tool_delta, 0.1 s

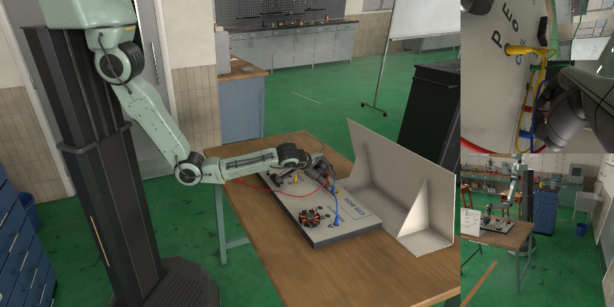R 351 642 916, 70 69 -19, 27 -1 96, 0, tips 20 46 128, 24 69 131, 8 54 76, -13 52 67. Base. Camera 700, -2 48 88, 100 5 0

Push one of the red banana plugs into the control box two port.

R508498508493501492501t505518490i504481489m500500500r500500500 B500500500
